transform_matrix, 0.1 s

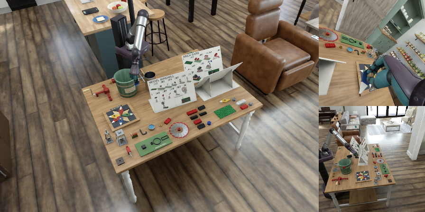R 489 -361 273, 8 -16 -98, 57 -80 18, 6, tips 15 35 125, 24 56 126, 6 56 126, -9 41 64, -22 39 57. Base. Camera 1701 -1330 1556, -49 49 -72, 75 66 -5
matrix: 0.817 0.571 0.083 0.489 0.576 -0.802 -0.158 -0.361 -0.023 0.177 -0.984 0.273; gripper: 0.006; thumb: 0.015 0.035 0.125; index: 0.024 0.056 0.126; middle: 0.006 0.056 0.126; ring: -0.009 0.041 0.064; little: -0.022 0.039 0.057
base: 0.000 0.000 0.000

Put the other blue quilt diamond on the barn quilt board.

matrix: 0.893 0.445 0.061 0.483 0.449 -0.874 -0.185 -0.419 -0.029 0.193 -0.981 0.230; gripper: 0.000; thumb: 0.015 0.039 0.124; index: 0.024 0.055 0.125; middle: 0.006 0.055 0.125; ring: -0.010 0.041 0.064; little: -0.021 0.039 0.057
